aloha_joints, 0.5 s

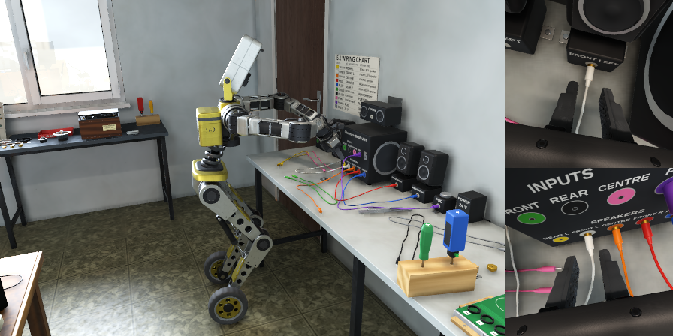R joints 89 48 -96 108 -122 63 60, 540 -171 111, 56 9 -82, 16 -99 0, 26. L joints 93 3 -108 69 -117 68 85, 607 -1 85, 57 9 -82, 16 -99 0, 26. Torso joints 327. Base. Camera -174 -1904 698, 15 93 -33, 98 -17 -4
[1.619, 0.058, -1.881, 1.199, -2.043, 1.184, 1.484, 0.24, 1.556, 0.836, -1.680, 1.887, -2.137, 1.105, 1.046, 0.23, 0.327, 0.000, 0.000, 0.000]

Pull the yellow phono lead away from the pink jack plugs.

[1.743, 0.290, -1.816, 1.451, -1.913, 1.188, 1.264, 0.22, 1.637, 0.987, -1.626, 2.138, -2.088, 1.270, 1.155, 0.23, 0.329, 0.000, 0.000, 0.000]
